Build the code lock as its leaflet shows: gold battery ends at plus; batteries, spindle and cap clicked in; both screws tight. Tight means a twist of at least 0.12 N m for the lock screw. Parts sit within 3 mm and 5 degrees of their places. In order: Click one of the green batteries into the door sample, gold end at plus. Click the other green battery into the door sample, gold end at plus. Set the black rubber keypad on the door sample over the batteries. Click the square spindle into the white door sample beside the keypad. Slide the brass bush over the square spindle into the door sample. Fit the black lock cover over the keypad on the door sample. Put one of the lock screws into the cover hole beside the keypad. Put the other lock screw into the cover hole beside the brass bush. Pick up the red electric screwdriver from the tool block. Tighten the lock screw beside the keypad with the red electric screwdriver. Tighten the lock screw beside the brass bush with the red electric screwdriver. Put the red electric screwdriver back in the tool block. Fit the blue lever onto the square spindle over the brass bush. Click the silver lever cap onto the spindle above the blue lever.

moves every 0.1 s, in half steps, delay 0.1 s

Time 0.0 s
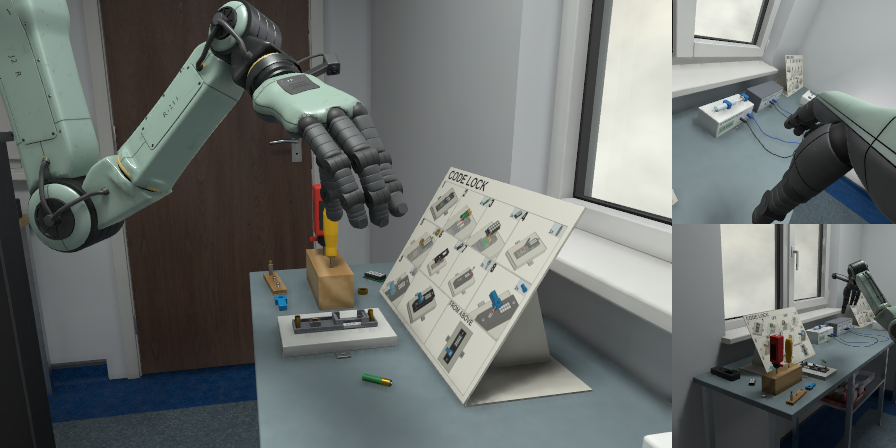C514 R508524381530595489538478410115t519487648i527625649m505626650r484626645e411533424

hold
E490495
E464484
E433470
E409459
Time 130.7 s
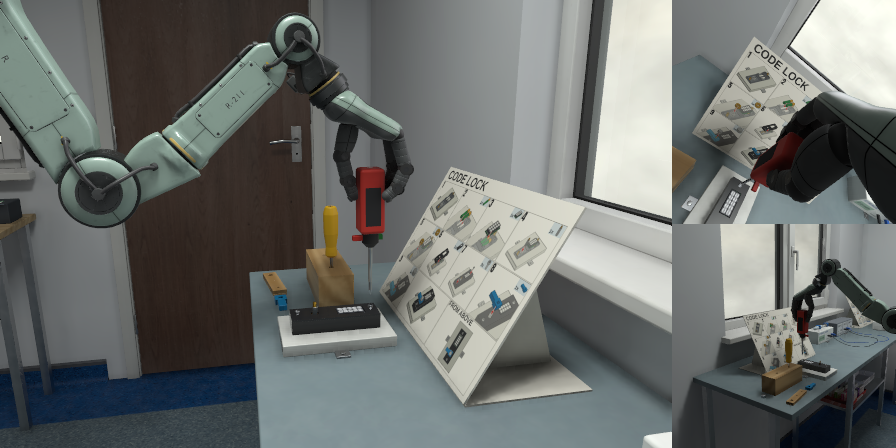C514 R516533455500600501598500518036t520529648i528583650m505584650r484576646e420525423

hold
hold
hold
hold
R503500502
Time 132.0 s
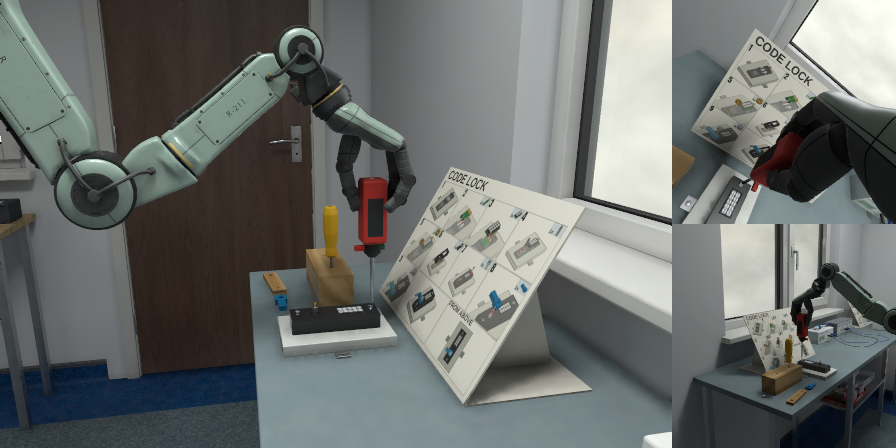C514 R517537455499600500598501517036t520529648i528583650m505584650r484576646e419525423

R500504500
R500506500
hold
R498508499
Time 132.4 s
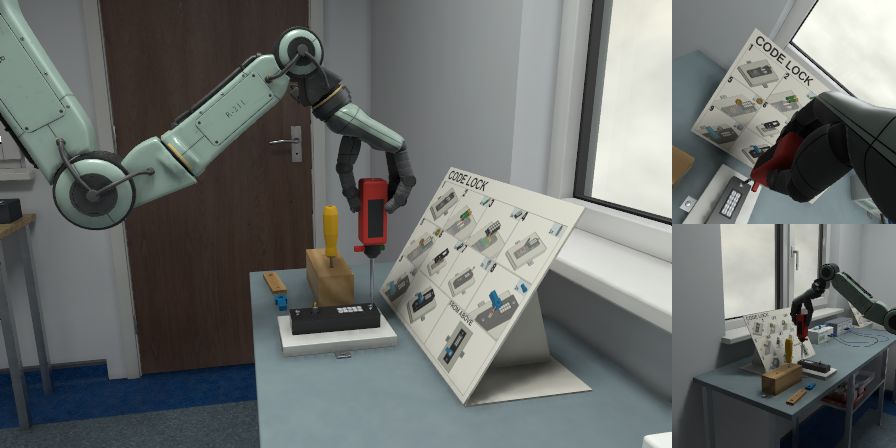C514 R517537455500600500598500517035t520529648i528583650m505584650r484576646e419525423

R498510499
R500512500500502500500
R500514500
R497516500
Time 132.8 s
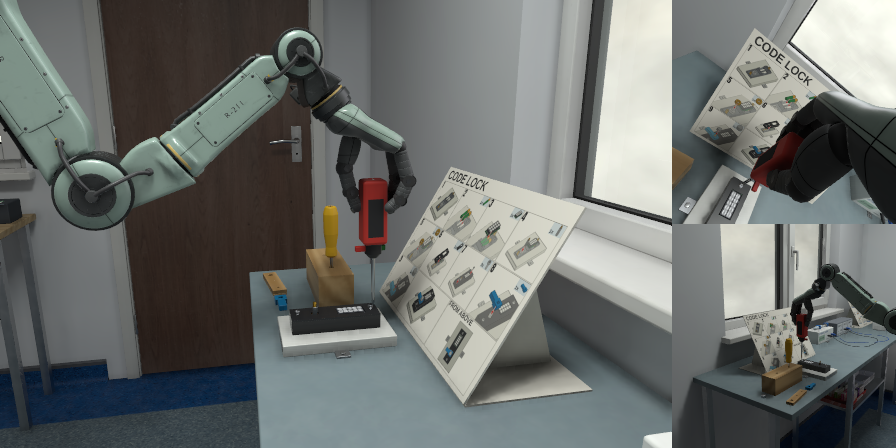C514 R517537455501600500599499517035t520529648i528583650m505583650r484576646e419525423

hold
R498518499
hold
hold
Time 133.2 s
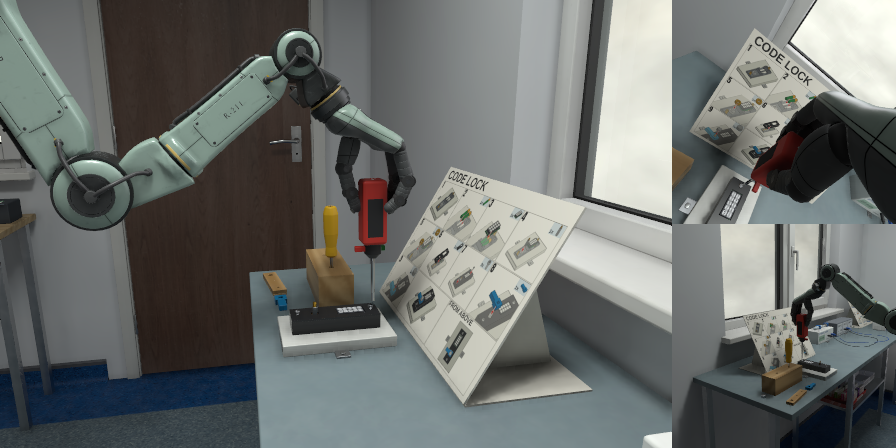C514 R517537455501600500599499517035t520529648i528583650m505583650r484576646e419525423

R500518500
hold
R500518500499502502500
hold
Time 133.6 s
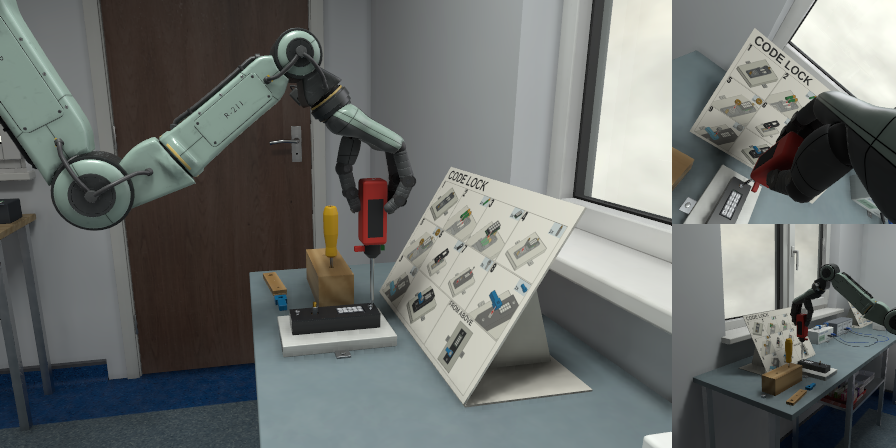C514 R517537456500600500599500516035t520529648i528583650m505583650r484576646e419525423

hold
hold
R498520499
hold
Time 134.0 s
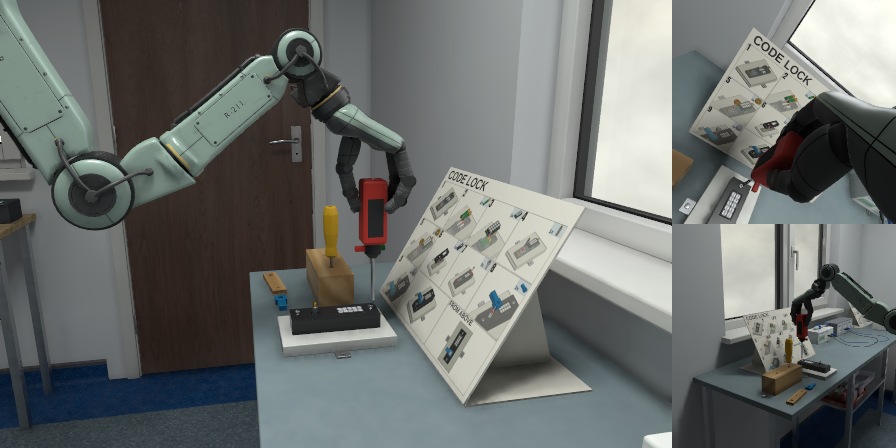C514 R517537456501600500599499516035t520529648i528583650m505583650r484576646e419525423

hold
hold
hold
hold
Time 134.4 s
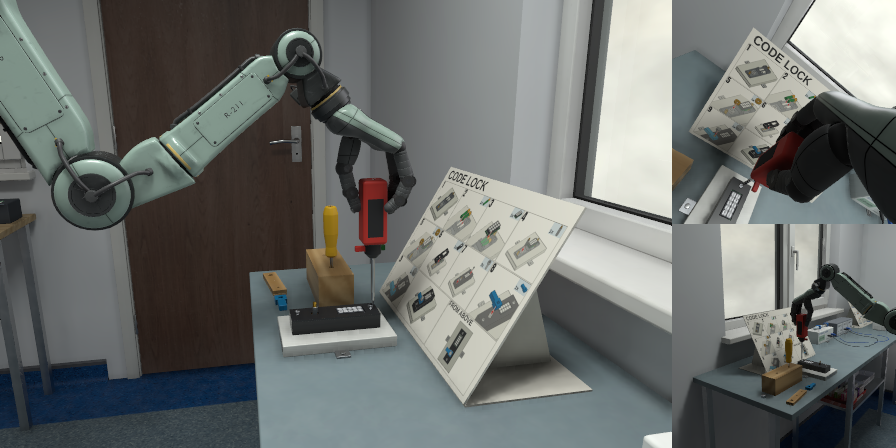C514 R517537456501600500599499516035t520529648i528583650m505583650r484576646e419525423

R498520499500502503500
hold
hold
R498522499
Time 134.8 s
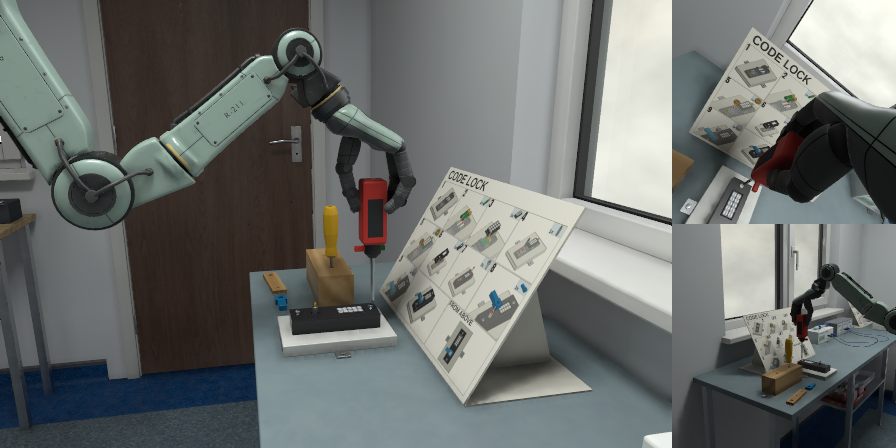C514 R517537456500600501599500515035t520529648i528583650m505583650r484576646e419525423

hold
hold
hold
hold
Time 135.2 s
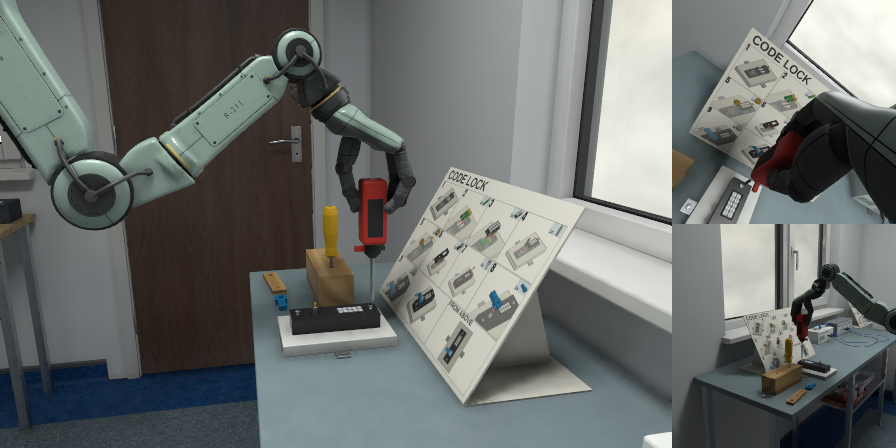C514 R517537456500600501599499515035t520529648i528583650m505583650r484576646e419525423

hold
hold
hold
R498522499499502502500
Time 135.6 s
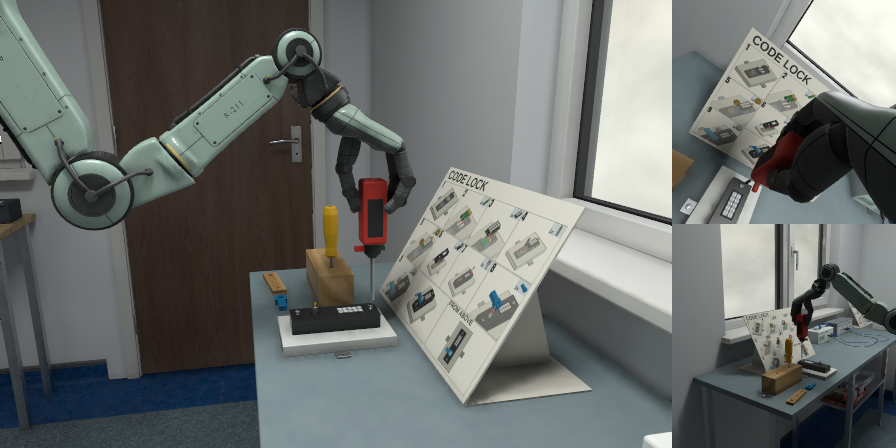C514 R517537456500600501599499515035t520529648i528583650m505583650r484576646e419525423

hold
hold
hold
hold
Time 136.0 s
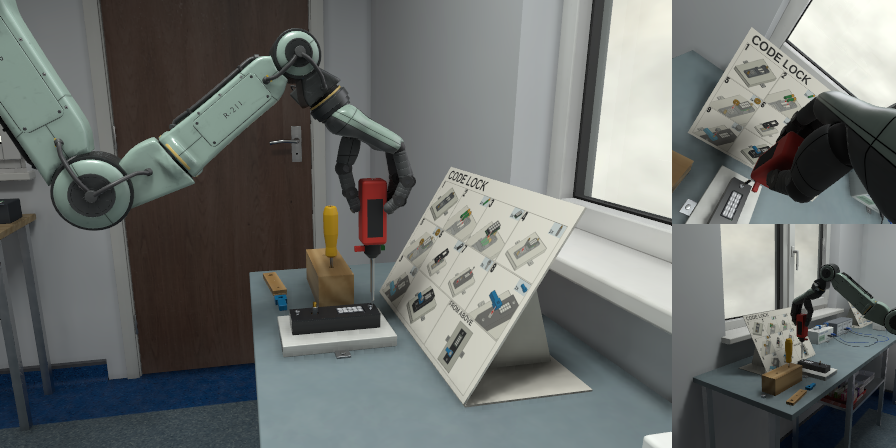C514 R517537456501600501599499514035t520529648i528583650m505583650r484576646e419525423

hold
hold
hold
hold
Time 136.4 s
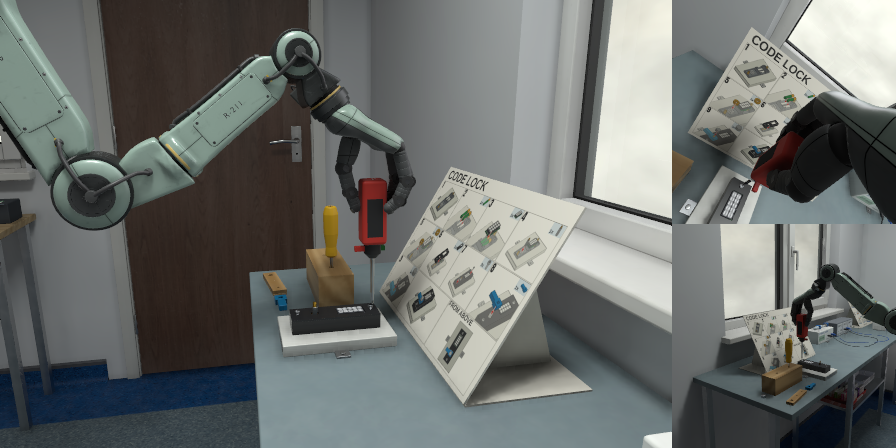C514 R517537456501600501599499514035t520529648i528583650m505583650r484576646e419525423

hold
hold
R500516500
R500508500
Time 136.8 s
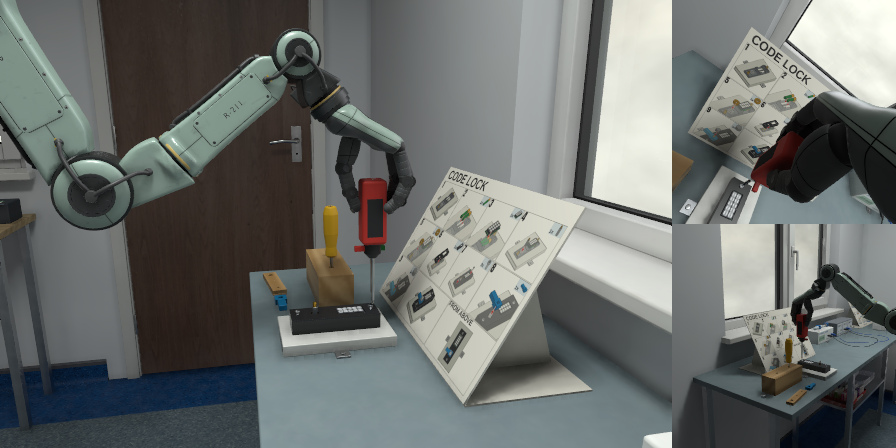C514 R517537456501600501599499514035t520529648i528583650m505583650r484576646e419525423

R501498498
R501486498500500500500
R500482500501500498500
R498482499
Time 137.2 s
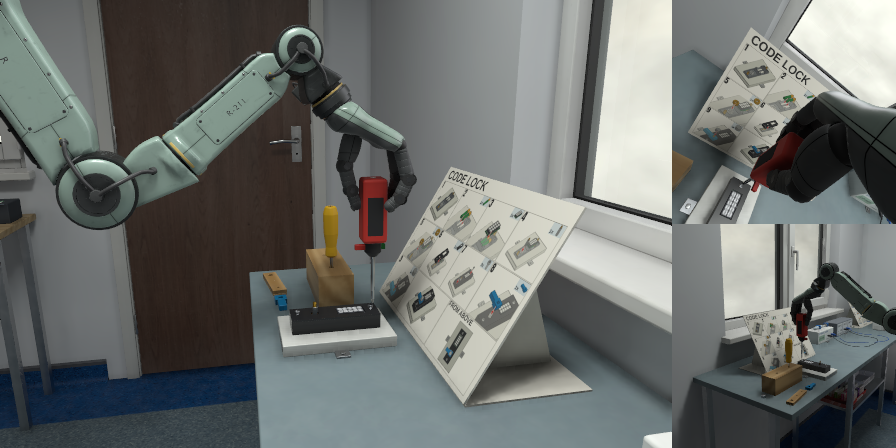C514 R517536456500600500599500514036t520529648i528583650m505583650r484576646e419525423

R498490499
hold
hold
hold
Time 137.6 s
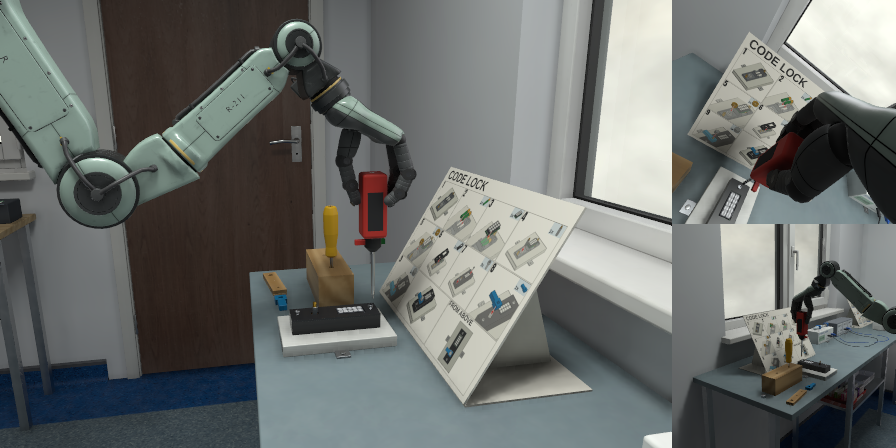C514 R517534456500600501599500514036t520529648i528583650m505583650r484576646e420525423

R498502499
R497508498
R497510498
R498508499
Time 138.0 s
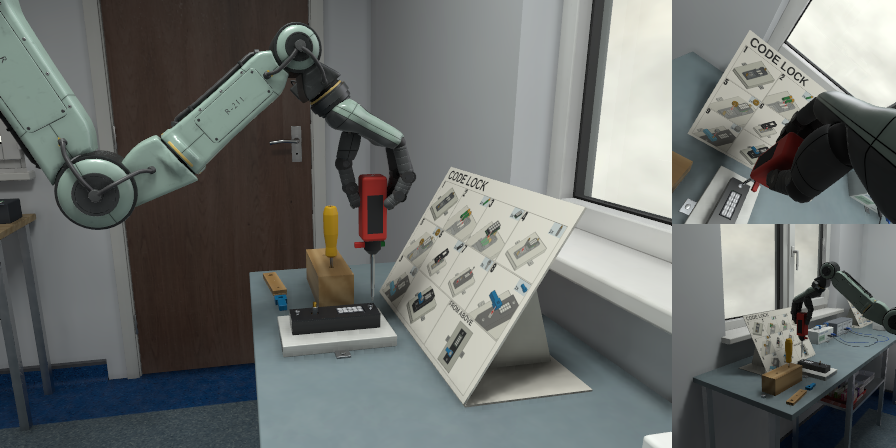C514 R517536455500600501599500514036t520529648i528583650m505583650r484576646e419525423

R500506500500502500500
R500506500
R500504500
R498506499
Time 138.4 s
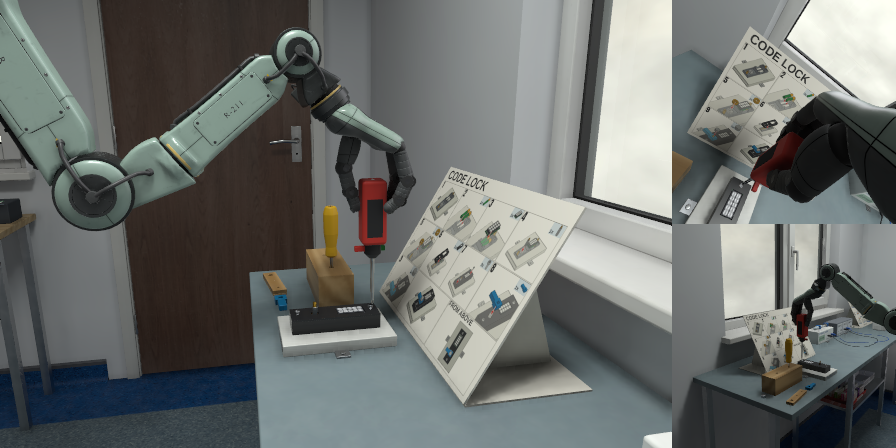C514 R517537455500600501599500513035t520529648i528583650m505583650r484576646e418525423

hold
R500508500
R500510500i499476492
R500512500
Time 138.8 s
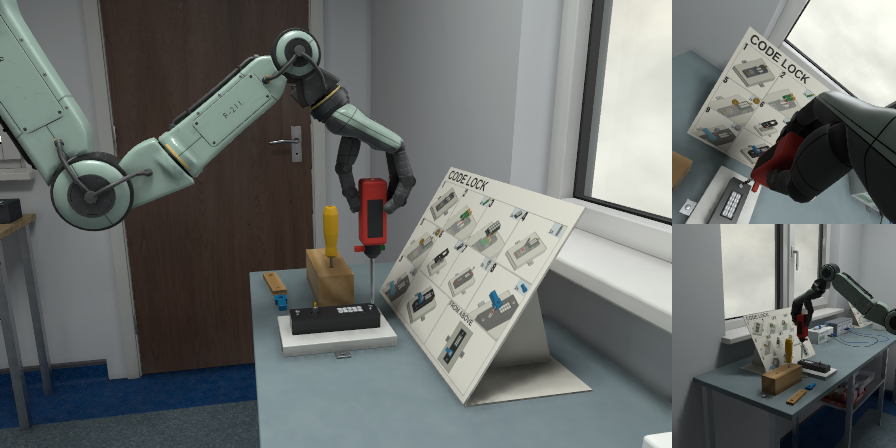C514 R517537455501600501599499513035t520529648i528583650m505583650r484576646e418526423

R500514500
R500516500500502500500
hold
R500518500
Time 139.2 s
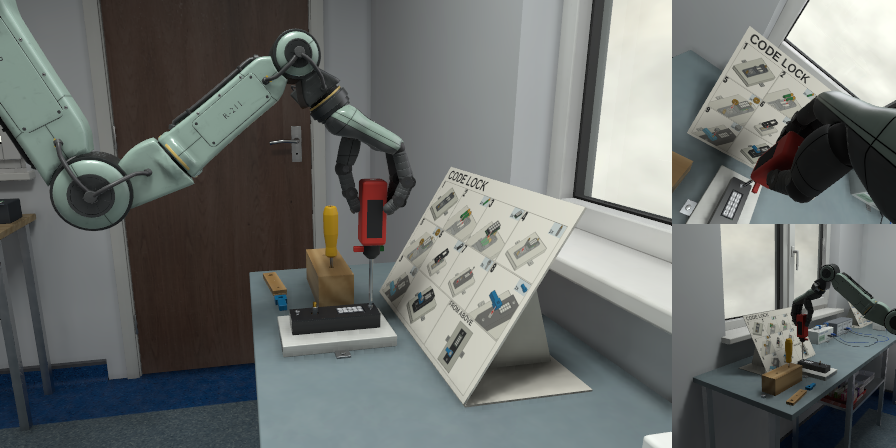C514 R517537455501600501599499512035t520529648i527583650m505584650r484576646e418526423

hold
hold
hold
hold
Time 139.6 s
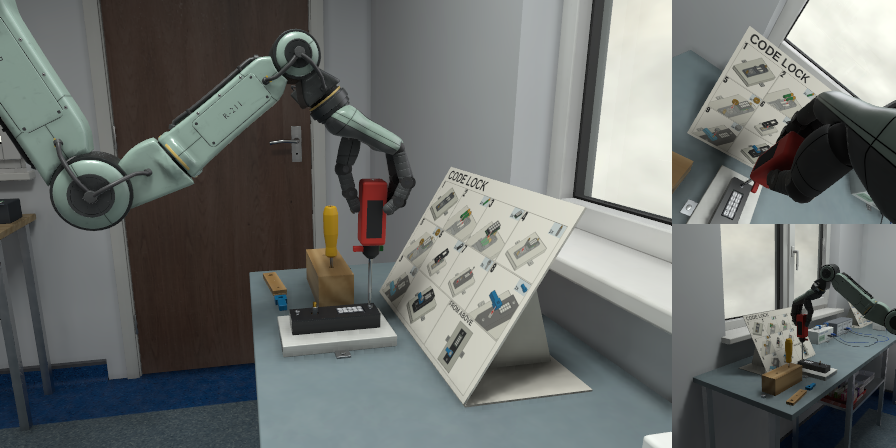C514 R517537455501600501599499512035t520529648i527583650m505584650r484576646e418526423

R500518497
hold
R498518499499502502500
hold
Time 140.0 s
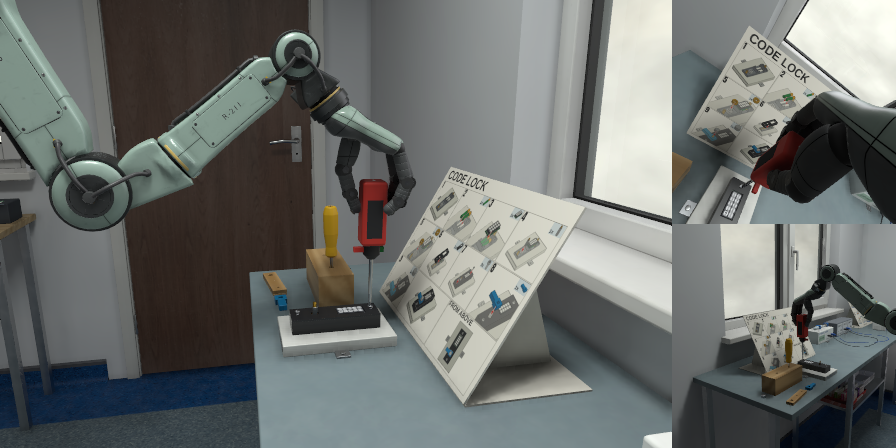C514 R517538455501600501599499512035t519529648i527583650m505584650r484576646e418526423

hold
hold
hold
hold
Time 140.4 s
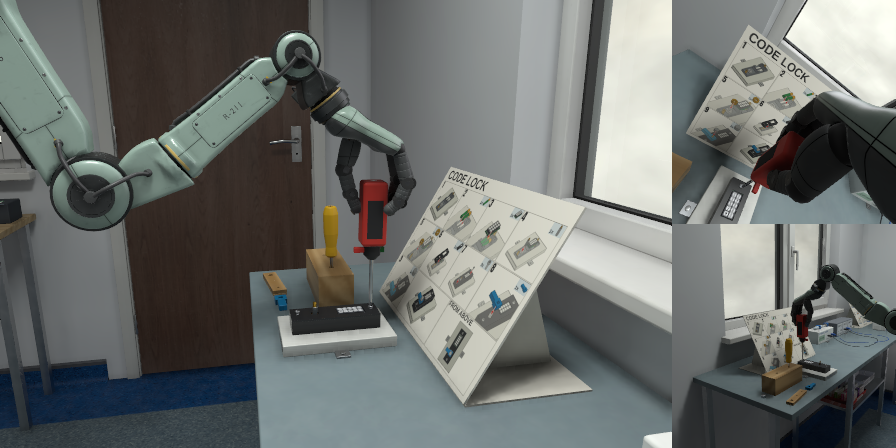C514 R517538455500600501599499512035t520529648i527583650m505584650r484576646e418526423

hold
R498514499
R498514499500502500500
hold
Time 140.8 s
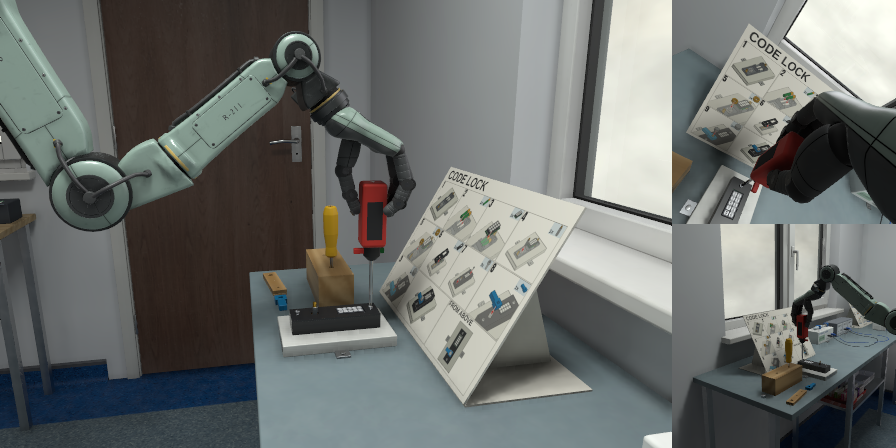C514 R517538455501600501599499512035t520529648i527583650m505584650r484576646e418526423

R500514500
hold
R500514500
hold
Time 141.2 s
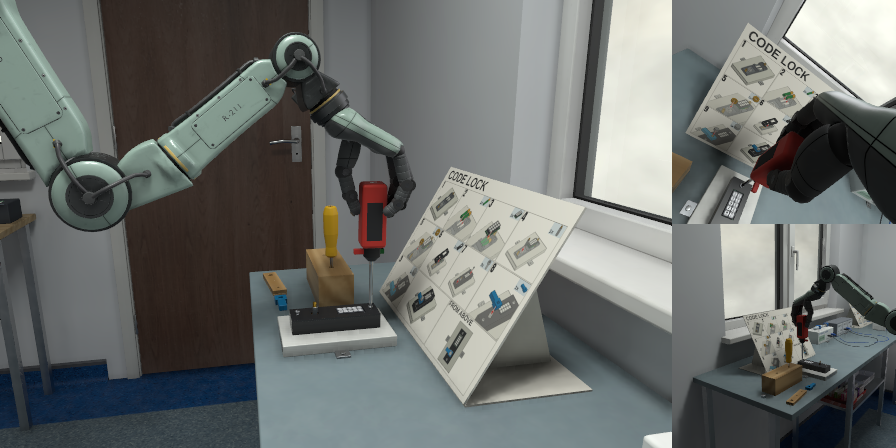C514 R517538455501600501599499511035t520529648i527583650m505584650r484576646e418526423

hold
hold
hold
hold
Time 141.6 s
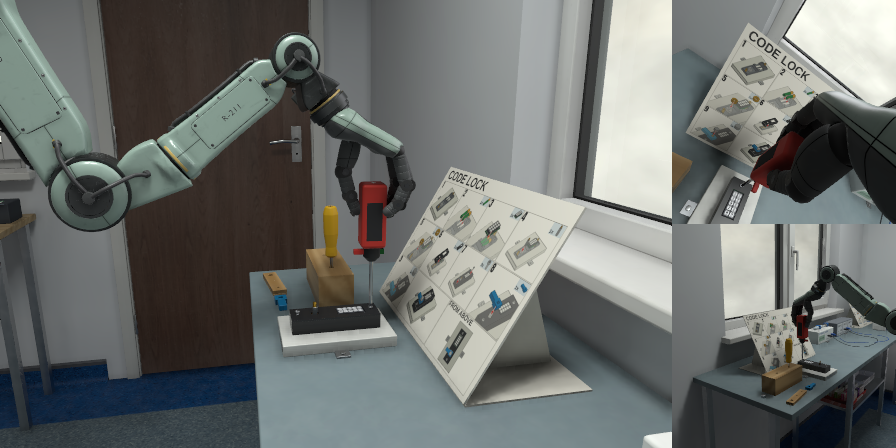C514 R517539455501600501599499511035t520529648i527583650m505584650r484576646e418526423

R500512500500502500500
hold
hold
hold
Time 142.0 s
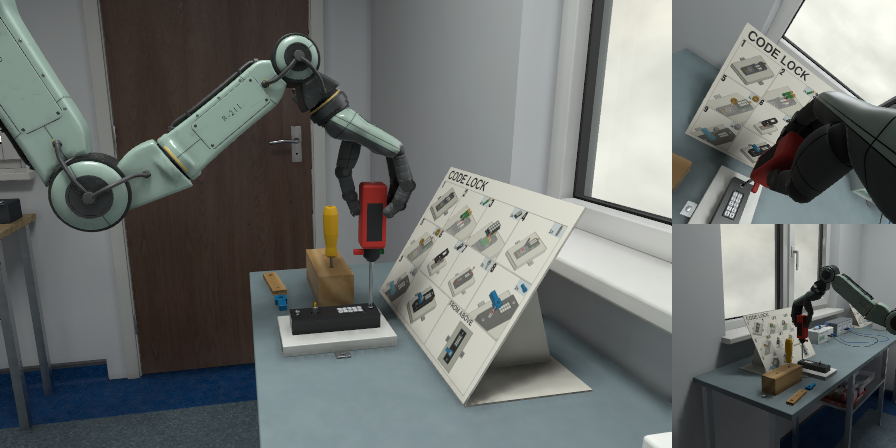C514 R517539455501600501599499510035t519529648i527583650m505584650r484576646e418526423

hold
hold
Rt514537488i499479493m500483494
Rt519538488i499482494
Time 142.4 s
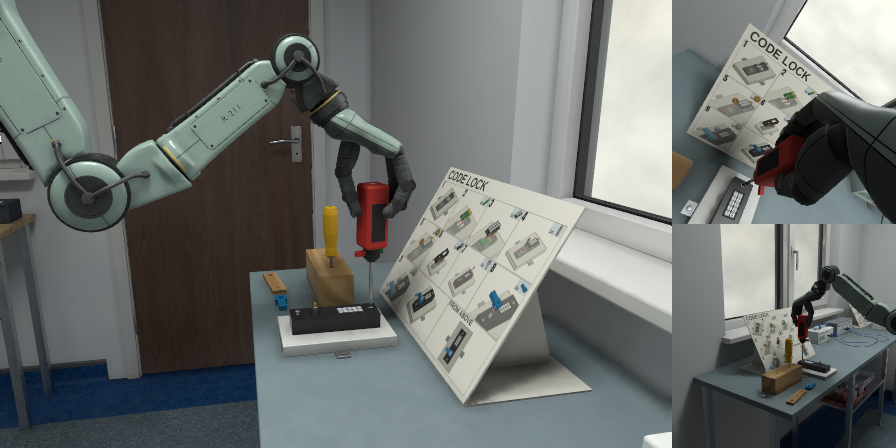C514 R517539456501600501599499512035t506528647i528578649m506586650r484576646e417526423

Rt523539488i499483495m499482494
R503500500500500500500
Rt524539488
hold
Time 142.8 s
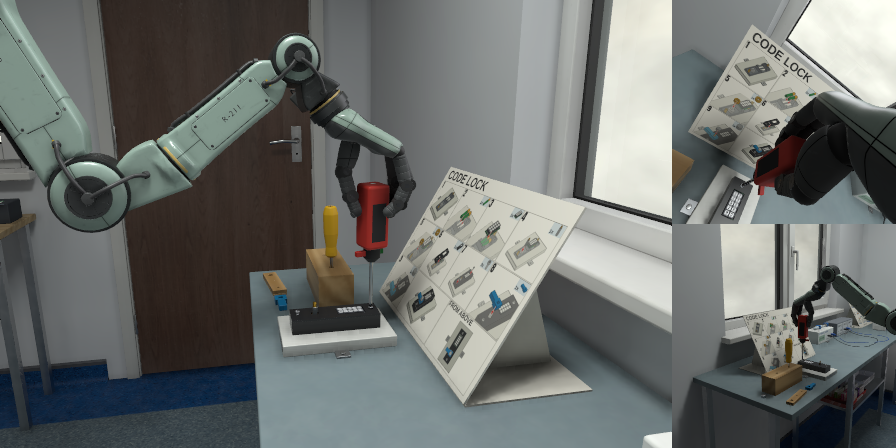C514 R517539455501600501599499514035t508528647i528578650m506586650r484576646e417526423

Rt524540487i498482494
Rt525540487
R500500500
R500496497t527540486
R500494497
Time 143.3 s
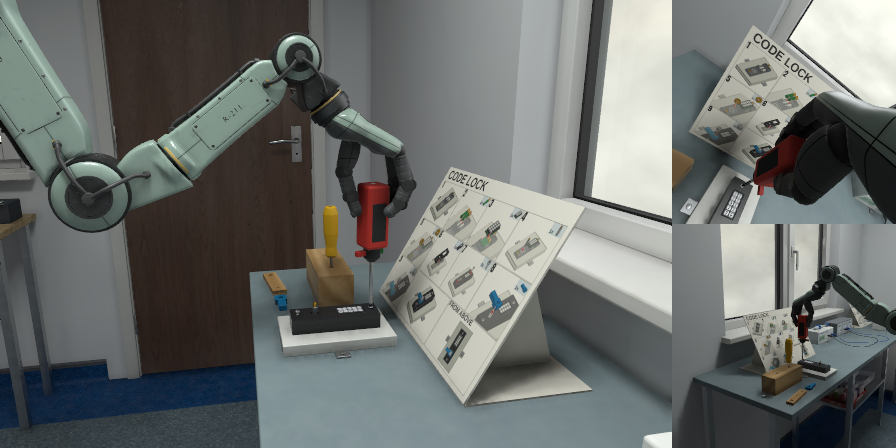C514 R517539455501600501599499515036t510528647i528579650m506586650r484576646e418526422

R500492497498498499500
R498492499498492499500
R498492499501484498500
R498492499501476498500
